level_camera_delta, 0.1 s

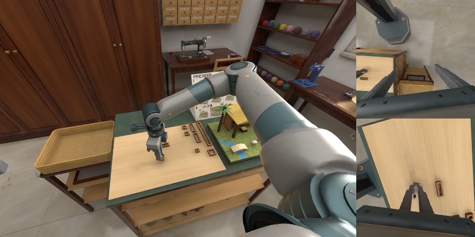R -90 592 394, 0 100 0, 12 0 99, 18. L -467 298 135, 0 100 0, -89 0 -45, 128. Base. Head -27 41. Camera 1447, 0 67 75, 100 0 0

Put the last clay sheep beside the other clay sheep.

R537476505500519500492 L500500499500500500500 B500500500
